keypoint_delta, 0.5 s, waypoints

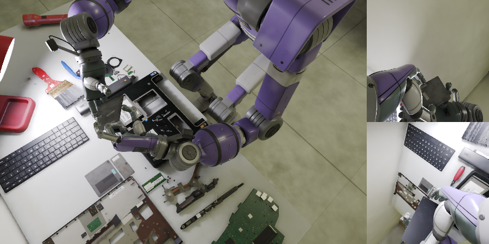R -152 596 325, 56 0 -83, -22 96 -14, 96, tips 14 -27 114, 21 121 115, 4 121 116, -13 122 112. L -137 583 320, -61 -18 78, 73 26 63, 40, tips 15 -11 113, 15 -87 114, 7 -44 64, -10 -42 57. Base. Camera 788, 7 89 45, 100 -8 0

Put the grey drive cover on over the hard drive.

R509501490499500499500500499t501500499i500501500m500500500r500500500 L500500500489496491511504509t499494498i502510499m500501501r500500500 B500500500
